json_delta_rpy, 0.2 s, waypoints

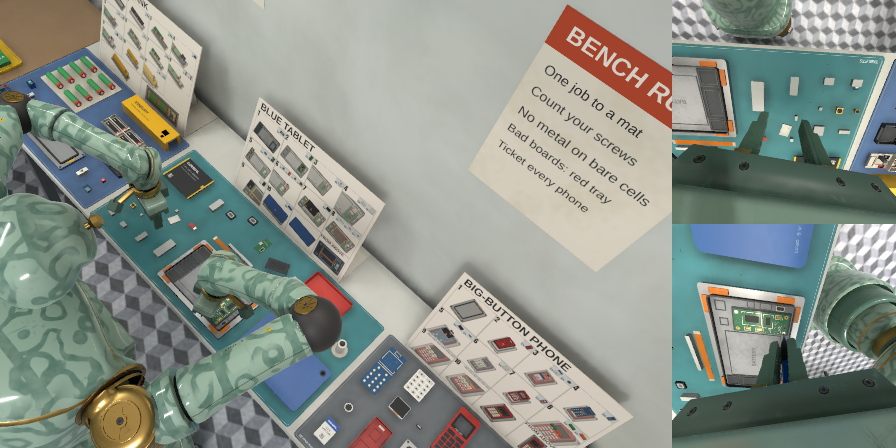R 357 -66 69, -5 15 -99, -94 -35 0, 11. L 406 210 85, 0 0 -100, 18 98 0, 43. Base. Camera 57 -499 1282, 48 27 -84, 68 -72 15

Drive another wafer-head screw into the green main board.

{"right": {"position": {"x": -0.8, "y": -0.2, "z": -3.4}, "rotation": {"roll": -0.5, "pitch": 0.2, "yaw": -10.0}, "grip": 0.00}, "left": {"position": {"x": 0.2, "y": 0.4, "z": 0.0}}, "base": {"forward": 0.0, "left": -0.1, "turn_left": 0.0}}
